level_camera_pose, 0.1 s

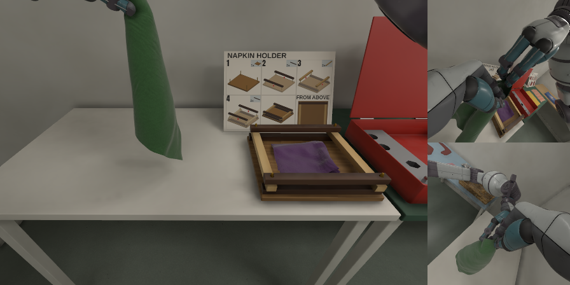R -141 -47 467, -1 100 0, -99 0 -17, 0, tips 20 52 154, 31 68 156, 6 64 156. L -153 13 449, 86 42 -29, -31 -1 -95, 0, tips 21 -46 154, 31 -61 154, 6 -62 155. Base. Head 0 35. Camera 433, 0 58 81, 100 0 0
R465488367499600500401500483000t500500500i500500500m500500500 L462503362586542471469499405000t500500500i500500500m500500500 B500500500 E500500

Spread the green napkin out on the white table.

R465488367500600500401500483000t503520493i499486495m501492496 L462504362586542471469499405000t502480493i498512496m500505497
